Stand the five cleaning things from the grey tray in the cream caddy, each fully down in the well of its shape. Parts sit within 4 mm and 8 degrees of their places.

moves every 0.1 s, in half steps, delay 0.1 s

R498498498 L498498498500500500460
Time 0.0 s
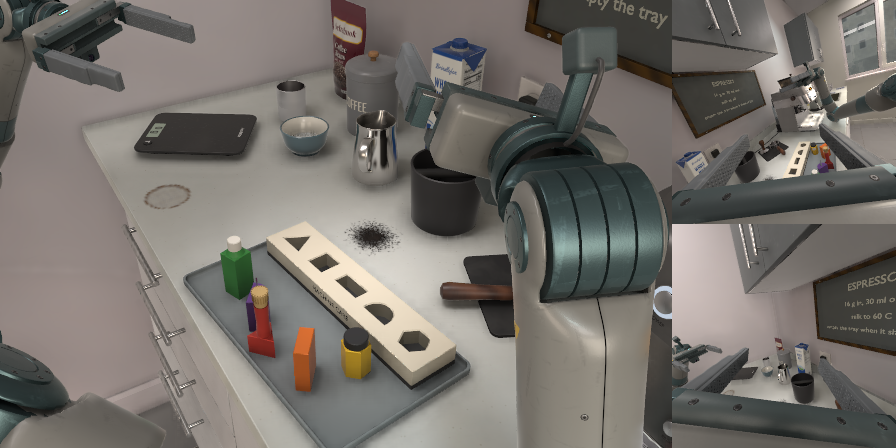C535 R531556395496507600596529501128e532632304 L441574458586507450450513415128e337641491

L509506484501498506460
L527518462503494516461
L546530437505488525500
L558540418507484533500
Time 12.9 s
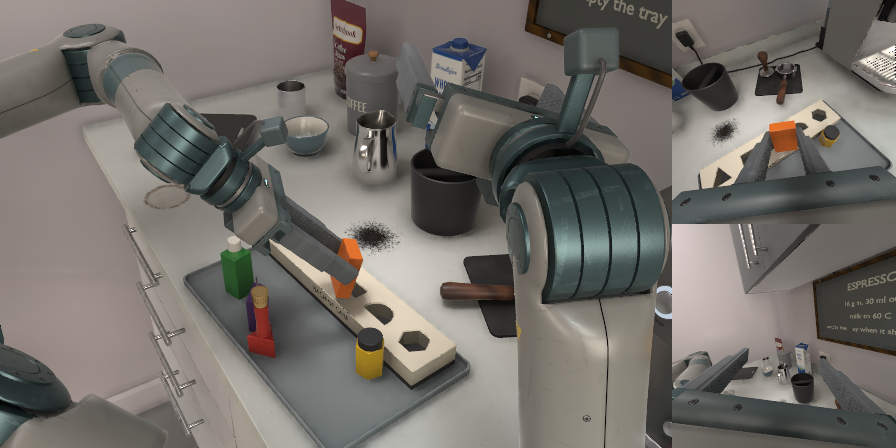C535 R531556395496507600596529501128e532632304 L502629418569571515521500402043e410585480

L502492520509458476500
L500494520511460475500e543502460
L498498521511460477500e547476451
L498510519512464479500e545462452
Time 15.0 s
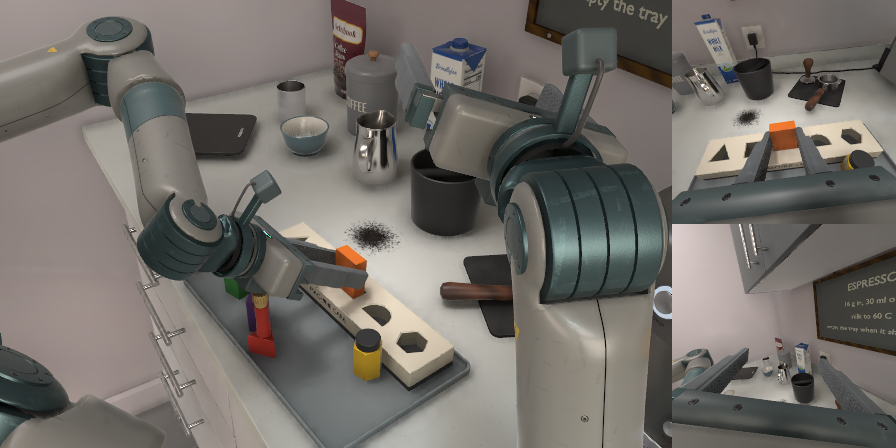C535 R531556395496507600596529501128e532632304 L503637424567557548559499419043e423579467

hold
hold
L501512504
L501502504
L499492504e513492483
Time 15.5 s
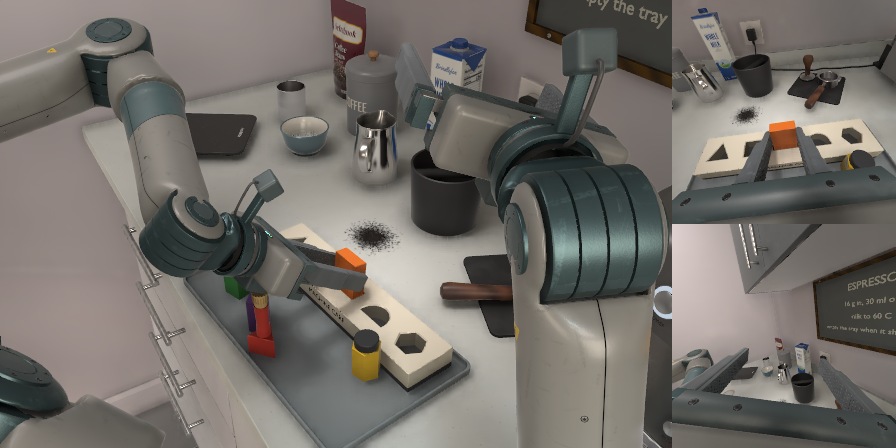C535 R531556395496507600596529501128e532632304 L503637424566559547559499419043e423579467

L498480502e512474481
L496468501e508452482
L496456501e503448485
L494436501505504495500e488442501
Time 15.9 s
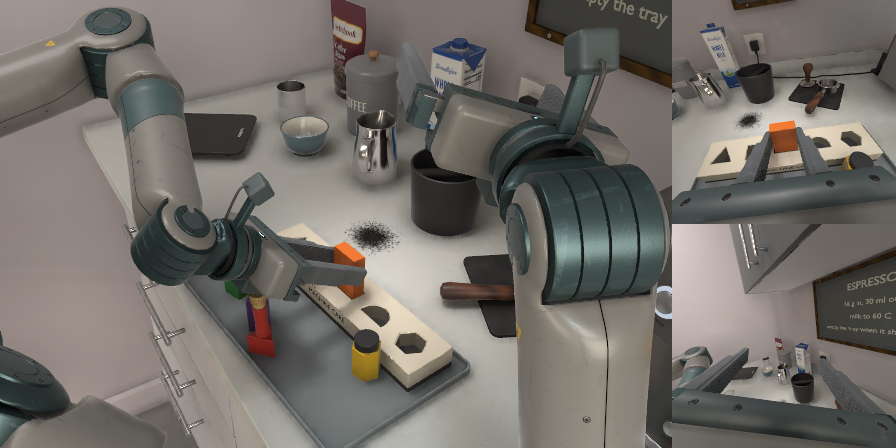C535 R531556395496507600596529501128e532632304 L502634424569552550559500419043e424575465

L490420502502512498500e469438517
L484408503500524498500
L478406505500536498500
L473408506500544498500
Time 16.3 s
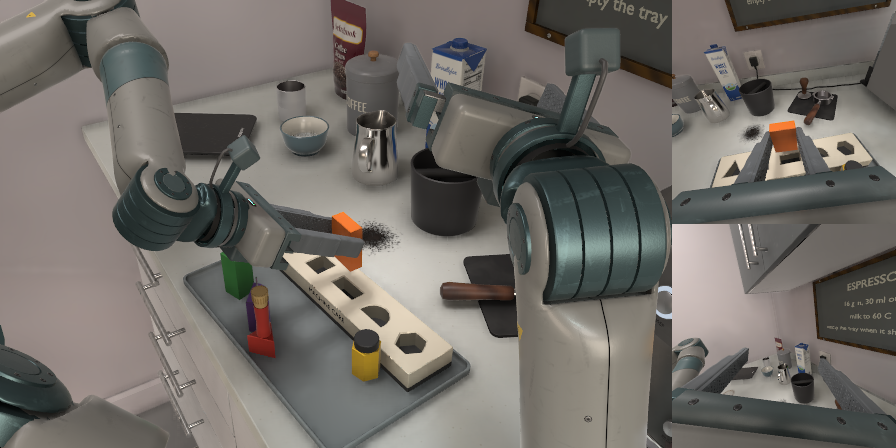C535 R531556395496507600596529501128e532632304 L501621424574550545552500415043e420564467

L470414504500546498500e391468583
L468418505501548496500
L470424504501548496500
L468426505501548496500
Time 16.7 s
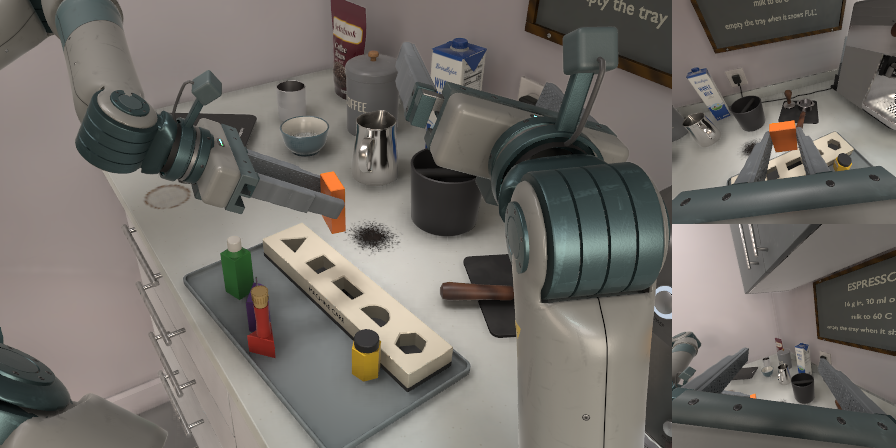C535 R531556395496507600596529501128e532632304 L497607425584549524528500404043e402557480

L468432503500548498500
L466444503500546498500e382486550
L470456502500542498500e398490538
L478474503500530498500e431496523
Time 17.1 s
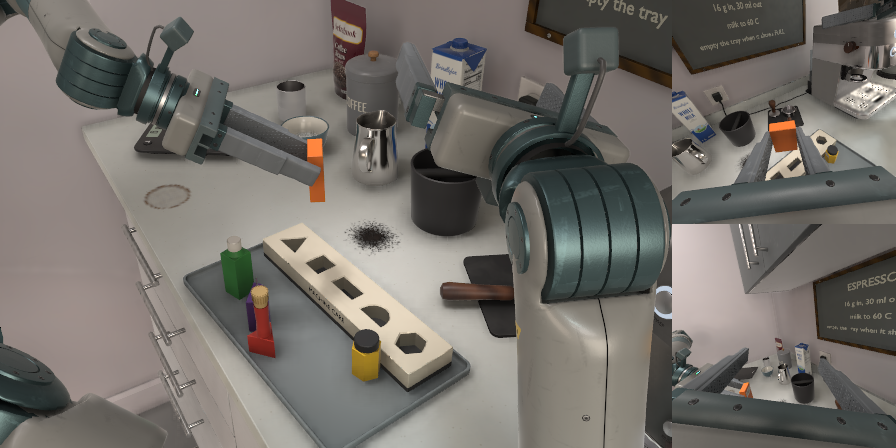C535 R531556395496507600596529501128e532632304 L492596426588548500500500400043e382554491

L488488501500516498500e464502514
hold
hold
hold
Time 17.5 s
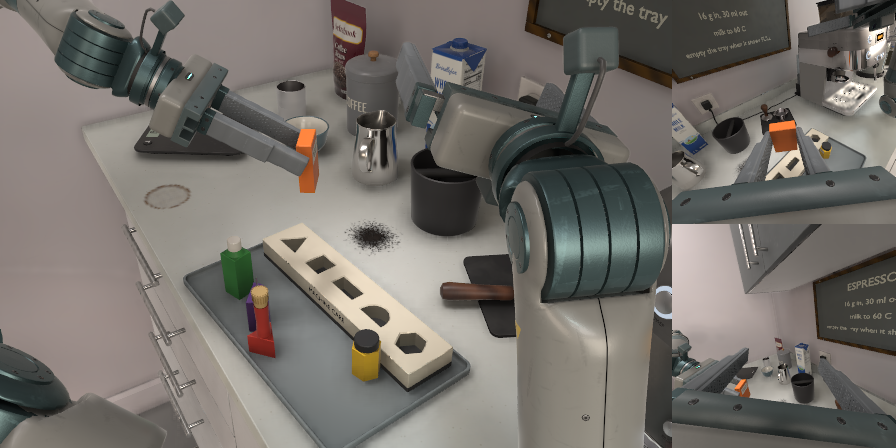C535 R531556395496507600596529501128e532632304 L490594426588547491490500400043e373553494

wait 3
L496498501
hold
hold
L497510478500496500500
L501522457500492500500
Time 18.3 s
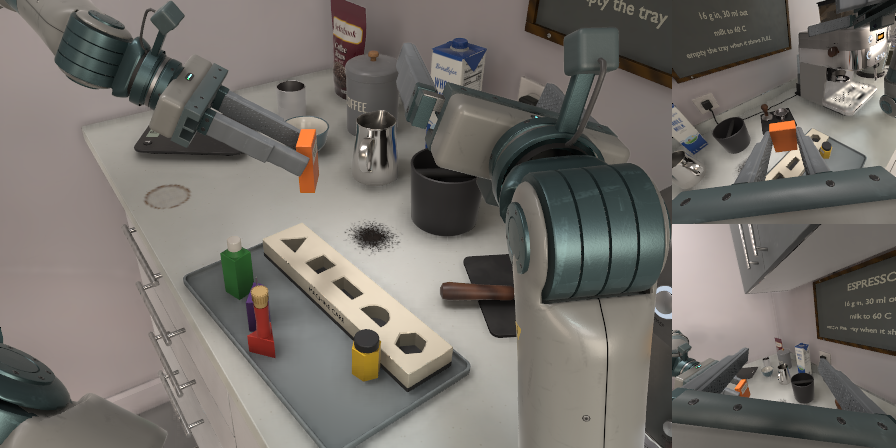C535 R531556395496507600596529501128e532632304 L490594427588547491490500400043e373553494

L505536429500486502500
L509544418500482502500e617512453
L511554406500480502500e636512436
L509562400500480502500e646518418
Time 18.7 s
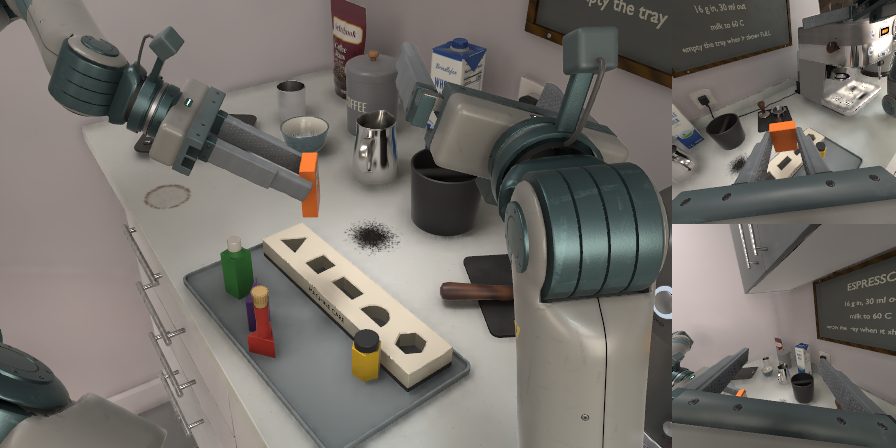C535 R531556395496507600596529501128e532632304 L491599417588548497497500400043e386555489

L508568396500480502500e651528404
L507574396500480502500e647536393
L508580402500480502500e637544387
L508588410500480502500e624558390
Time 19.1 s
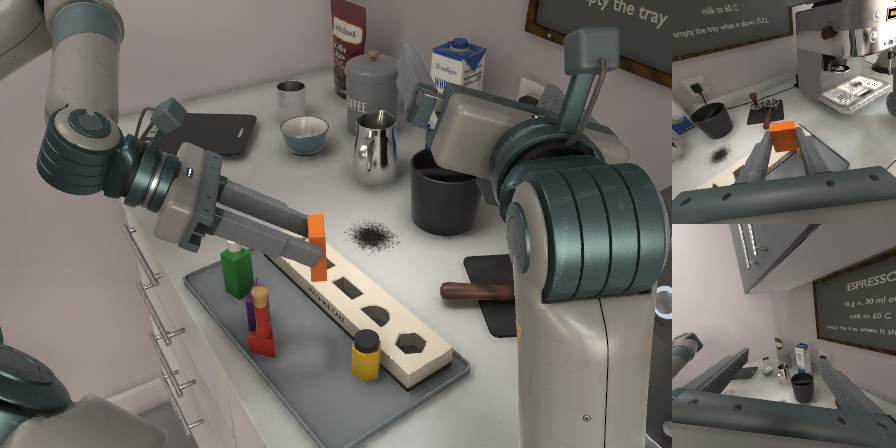C535 R531556395496507600596529501128e532632304 L493611400587549508509500400043e411559474

L505592427500484502500e598564405
L502594444500488502500e574568427
L499588465e548566449
L498578480e531560471
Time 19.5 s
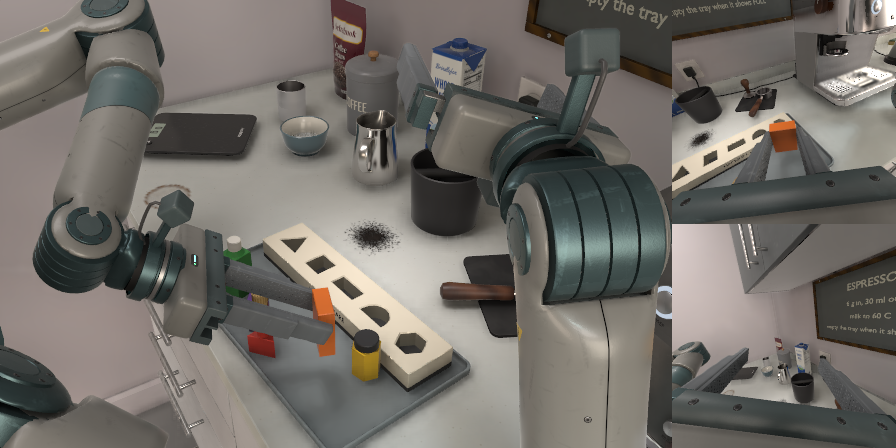C535 R532556395496507600596529501128e532632304 L495626387585550516519500402043e429569457

L496566491e517550484
L497554497e510538490
L498538498e505530495
L498524498e502520500
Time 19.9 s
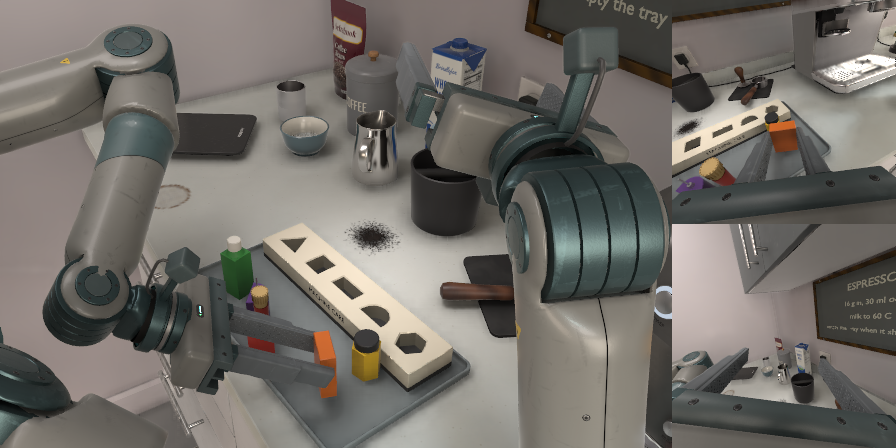C535 R531556395496507600596529501128e532632304 L495639385585550517520500402043e433578453

L496512499
L496504501
hold
hold
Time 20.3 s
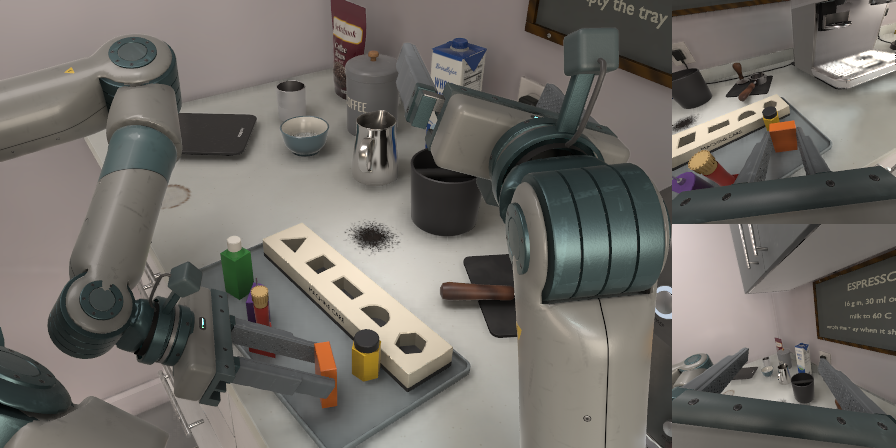C535 R531556395496507600596529501128e533632304 L495642384585550517520500402043e434580452

L496502501500498502518
hold
hold
L498496498
